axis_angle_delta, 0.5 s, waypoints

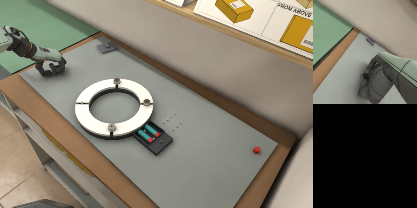R 520 367 772, 0 0 -100, 99 -16 0, 9, tips 23 36 128, 24 75 130, 8 52 86, -13 48 77. Base. Camera 168 -549 1510, 53 45 -72, 68 -73 5

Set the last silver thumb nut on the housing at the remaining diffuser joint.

position: 0.0 -0.5 3.4; rotation: 0.07 -0.21 0.98 2.0; gripper: 0.0; thumb: 0.0 0.7 -0.2; index: 0.1 -0.8 -0.3; middle: 0.0 0.0 -0.8; ring: 0.0 0.1 -0.6
base: 0.0 0.0 0.0
